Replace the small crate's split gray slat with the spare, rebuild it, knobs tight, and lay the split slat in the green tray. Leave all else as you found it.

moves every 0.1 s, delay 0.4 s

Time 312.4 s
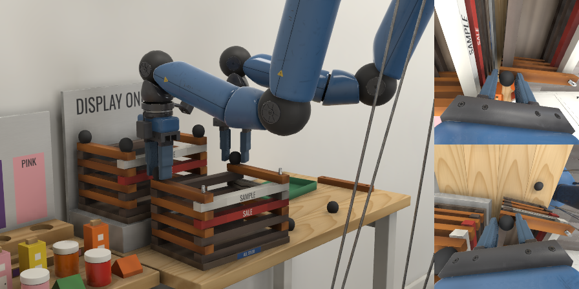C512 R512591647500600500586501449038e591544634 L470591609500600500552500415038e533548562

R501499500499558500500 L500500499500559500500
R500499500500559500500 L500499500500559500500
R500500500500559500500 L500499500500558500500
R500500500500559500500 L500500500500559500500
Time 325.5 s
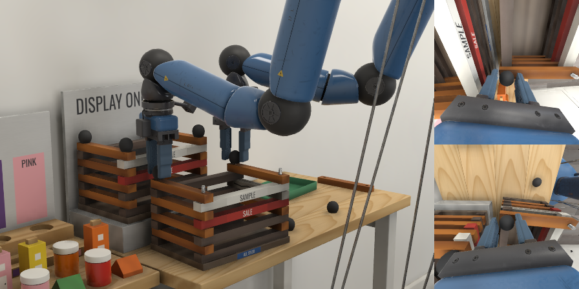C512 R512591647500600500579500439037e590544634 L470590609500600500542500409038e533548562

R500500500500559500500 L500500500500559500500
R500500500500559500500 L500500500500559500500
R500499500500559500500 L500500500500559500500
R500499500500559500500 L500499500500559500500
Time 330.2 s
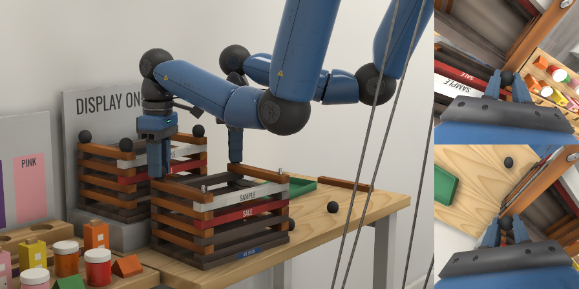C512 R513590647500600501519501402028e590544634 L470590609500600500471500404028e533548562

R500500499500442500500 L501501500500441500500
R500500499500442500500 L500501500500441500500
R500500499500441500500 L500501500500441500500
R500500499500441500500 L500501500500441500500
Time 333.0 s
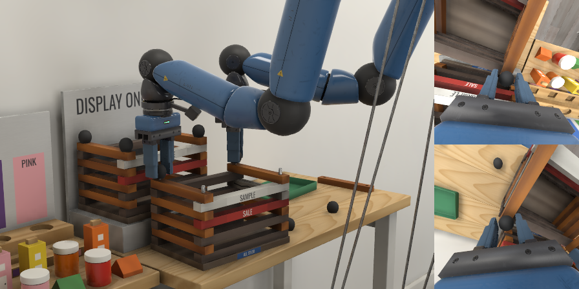C512 R512590646500600501482501402038e590544634 L470590609500600500438500421038e533548562

R500499500500499500500 L501500500500499500500
R500499500500485500500 L500500500500485500500
R500499500500470500500 L500500500500470500500
R500499500500457500500 L500500500500457500500
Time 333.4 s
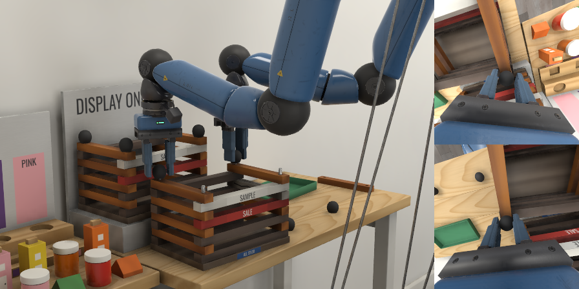C512 R512590647500600501427501431028e590544634 L470590609500600500404500473038e533548562

R500499500500447500500 L500500500500447500500
R500499500500443500500 L500500500500443500500
R500499500500443500500 L501500500500443500500
R500499500500443500500 L501500500500443500500
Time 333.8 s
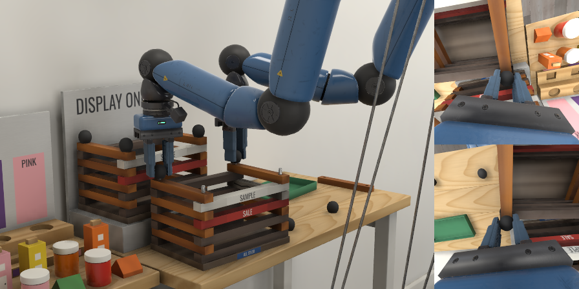C512 R512590647500600501444501417028e590544634 L470590609500600500412500453029e533548562

R500499500500443500500 L501500500500443500500
R500499500500442500500 L501500500500442500500
R500499500500442500500 L501500500500442500500
R500499500500443500500 L501499500500443500500
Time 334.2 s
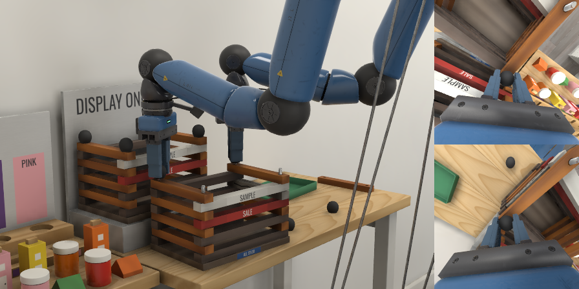C512 R512590647500600501523501403028e590544634 L470590609500600500475500403029e533548562

R500499500500443500500 L500499500500443500500
R500500499500442500500 L500500500500442500500
R500500499500442500500 L500500500500442500500
R500499500500442500500 L500499500500443500500
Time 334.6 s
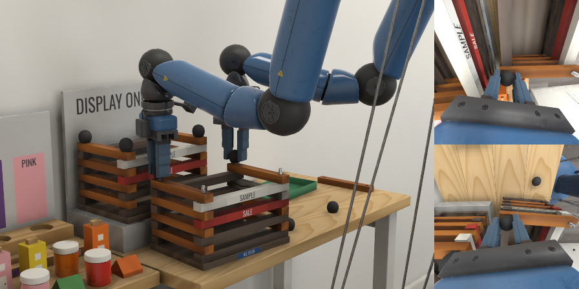C512 R512590647500600500584500446028e590544634 L470590609500600500550500413029e533548562

R500498500500444500500 L500498500500444500500
R500496500500452500500 L500496500500452500500
R501494500500464500500 L500494500500463500500
R501492500500480500500 L500491500500480500500
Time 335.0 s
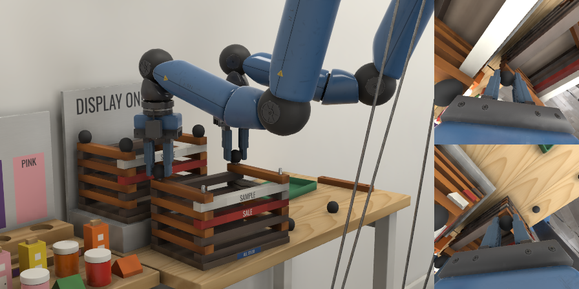C512 R512590647500600500592500540028e590544634 L470590609500600500600500493029e533548562

R501490500500493500500 L501489500500493500500
R500490500 L501490500
R500493500 L500493500
hold
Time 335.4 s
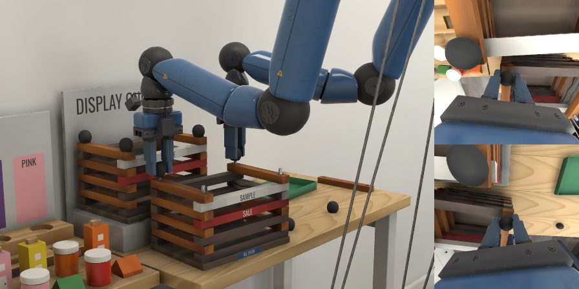C512 R512588647500600500543500590028e590544634 L470589609500600500580500561029e533548562

R500499500 L500499500
hold
hold
hold
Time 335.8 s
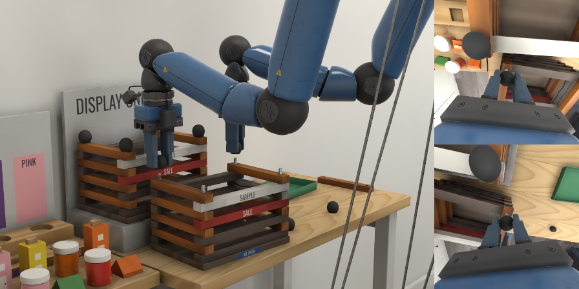C512 R512585647500600500537500593028e589544634 L470585609500600500576500565029e532547562

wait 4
R504500504500509500500 L506499504500509500500
R509500509500521500500 L514499509500520500500
R516500517500536500500 L526500517500534500500
R522500524500548500500 L536500524500546500500
R526500528500553500500 L542499527500552500500
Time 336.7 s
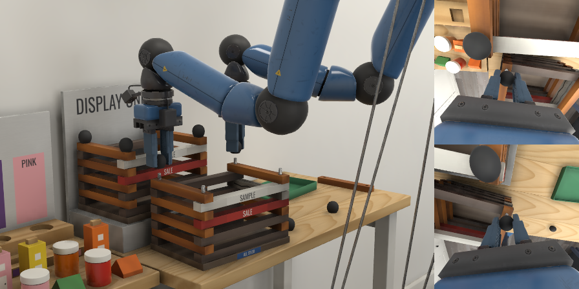C512 R513585647500600500539500592028e589544634 L471585609500600500577500564029e532547562

R527500530500555500500 L544499528500553499500
R527500530501556500500 L543500528500553499500
R527500529501556499500 L543500528500553499500
R527500529500555499500 L543500529501553499500
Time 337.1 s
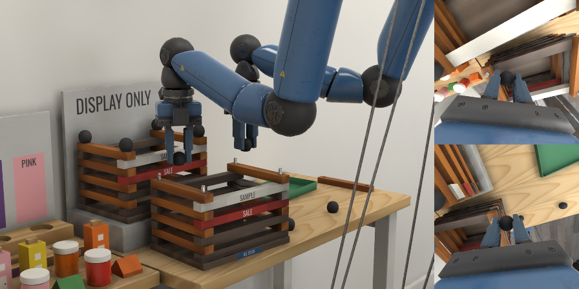C512 R520585655500600500584501554028e594545635 L483585617500600500599500512029e536548562

R526503529500555500500 L543500529501553499500
R526513529500555500500 L543500529500553500500
R527526529500556500500 L543502528500553500500
R527538529500556499500 L539509526500553499500
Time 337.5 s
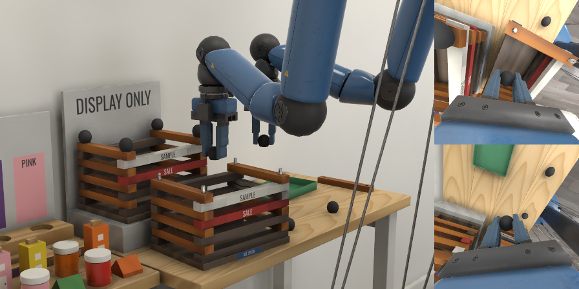C512 R532585668500600500596500472028e602547637 L502584630500600499576500435029e541549564

R526547529500556499500 L535520524500553499500
R523550526501555500500 L528534519501549499500
R520551522501554500500 L521544514501542499500
R516548517501548500500 L513549509501529499500
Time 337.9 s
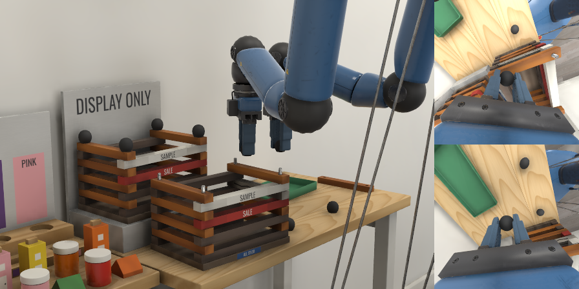C512 R544593681500600500543500409028e608549638 L521586643499600499505499400029e543548568

R512543513501540500500 L507551505501517500500
R507535508501527500500 L503550502501508500500
R503526504500514500500 L501546500
R501516501500505500500 L499538500
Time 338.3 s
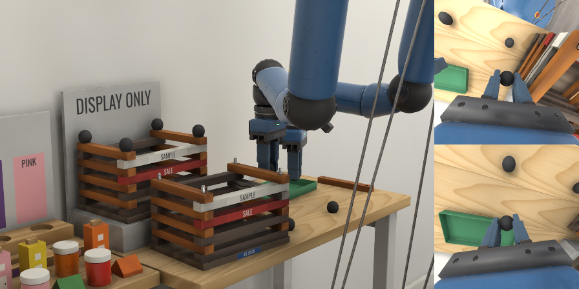C512 R554615692500600499462500407028e612549638 L533602650500600499441499420029e546547572

R500509500 L499529500
R500504499 L499520499
R500501500500500500518 L500512499
L500506500
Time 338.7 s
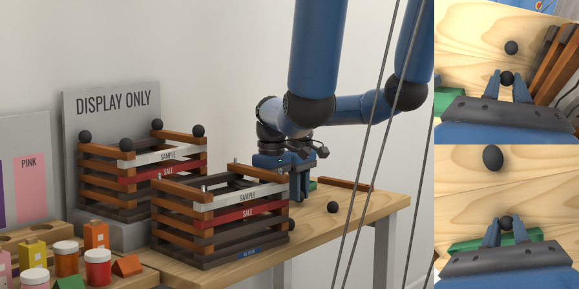C512 R557630696501600500433500426028e610549641 L534623651500600500432500427029e546547574

L500502500500500500517
R500501499
L500500500
R500500500 L500500500
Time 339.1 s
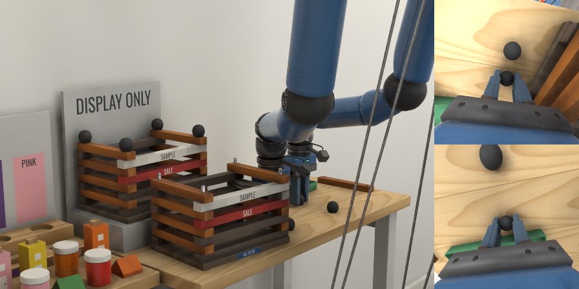C512 R557631696501600500432500426028e610548641 L534631651500600500432500427029e546546576

hold
hold
hold
hold
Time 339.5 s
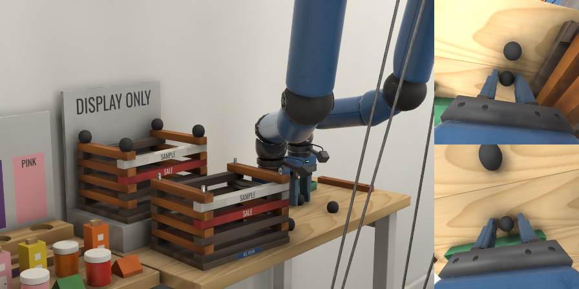C512 R557632695501600500433500426046e610548641 L534631651500600500432500427044e546546576

L500492500
R500498500 L500483500
R500492500 L500470500
R500484498 L500458499
R497470493 L500451499
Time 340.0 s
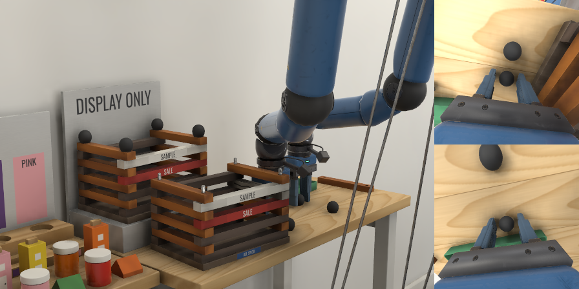C512 R557632696501600500433500426046e610548641 L534631651500600500432500427046e546546576

R493457485500501500500 L500449499
R487451473 L499449498
R482449461500502500500 L496450496
R478450455500502500500 L489457487
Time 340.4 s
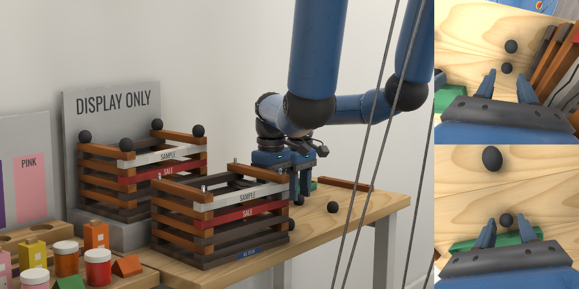C512 R556626695501600500433500426046e611549641 L534616651500600501432500427046e546547573

R477452453499502500500 L480466477499501500500
R477461451499502500500 L472479468499502500500
R477471451 L467489462
R477483452499502500500 L466496460499501500500
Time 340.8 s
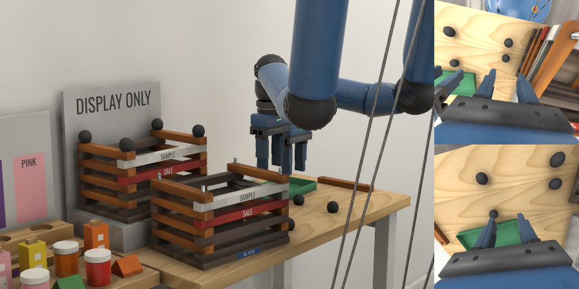C512 R550605682500600501431501428046e614550635 L533593650500600501432501427046e546547572

R477493452 L466499460499502500500
R478498453499502500500 L465500461500502501500
R479499455499502500500 L465501461500502501500
R482500461500502500500 L466501460
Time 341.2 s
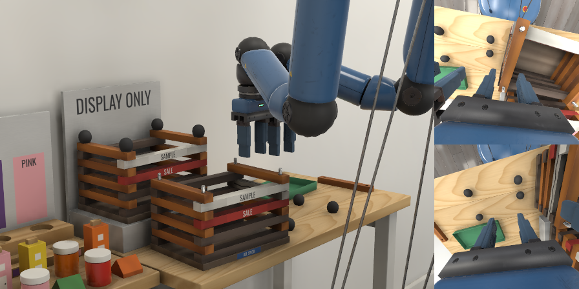C512 R542590663500600501429501429046e613550633 L522585638500600500431500428046e545549564

R484500467500502500500 L466501460499501500500
R488500476 L466500461499502500500
R492500483499501500500 L467500463
R496500491 L472501468500502501500
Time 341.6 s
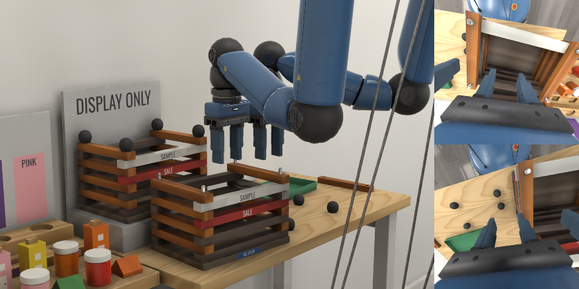C512 R531588641500600500427500432046e608549631 L505585618500600501429501430046e547550554

R498500497 L477502474
L483505481499501501500
L488509487
L493507493
